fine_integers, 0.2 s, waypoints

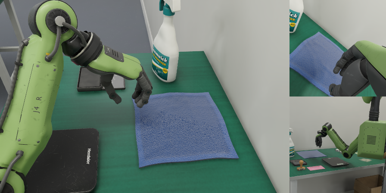R 543 -363 921, 2 -8 -100, 75 -65 7, 25, tips 16 28 123, 21 67 125, 4 71 125, -12 73 122. Camera 245 -650 1294, 58 46 -67, 63 -77 2
54277,-36313,92101,27832,12685,-272,2541,1566,2829,12302,2098,6673,12471,405,7067,12471,-1244,7271,12174

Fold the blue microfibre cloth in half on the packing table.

53347,-40453,90987,28541,10680,-588,3552,1457,2127,12400,2098,7246,12509,405,7238,12492,-1246,7261,12177
